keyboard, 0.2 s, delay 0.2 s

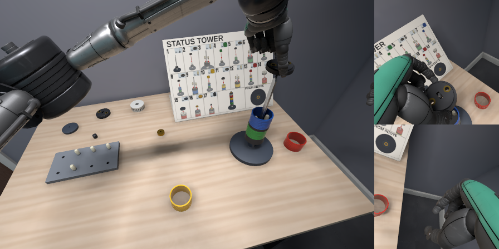R 433 277 321, 0 100 0, 19 0 98, 13, tips 15 27 124, 15 66 125, 6 43 75, -10 40 66, -21 39 59. L 196 184 365, 40 91 -7, -20 1 -98, 34, tips 15 -13 124, 15 -80 125, 7 -45 64, -10 -42 57, -22 -41 52. Base. Head 12 35. Camera 1251, -3 71 70, 100 4 0

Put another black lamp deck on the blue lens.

L> f7 x15 thumb 1 0 0
